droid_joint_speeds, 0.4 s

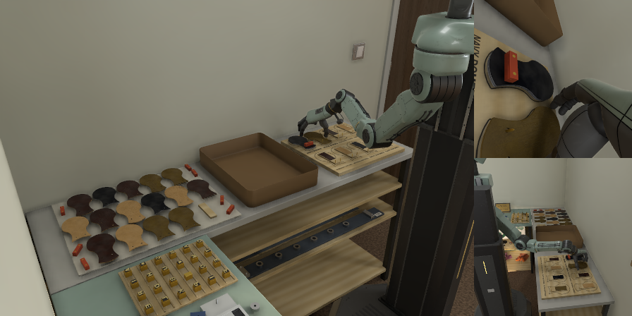R joints 115 39 64 30 -70 -78, -140 -711 41, -25 -30 -92, 70 -71 4, 101, tips 21 -4 149, 32 116 150, 8 116 150, -14 49 79. Torso joints 616. Base. Camera 1223 666 879, -49 -75 -45, -83 55 -2

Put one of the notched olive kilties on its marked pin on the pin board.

[-0.01, 0.05, 0.29, -0.06, -0.29, 0.19, 0.14, -0.004, 0.002, 0.000, -0.003, -0.003, 0.000, 0.000, 0.000, 0.000, 0.000, 0.000, 0.000, 0.000, 0.000, 0.000, 0.000]
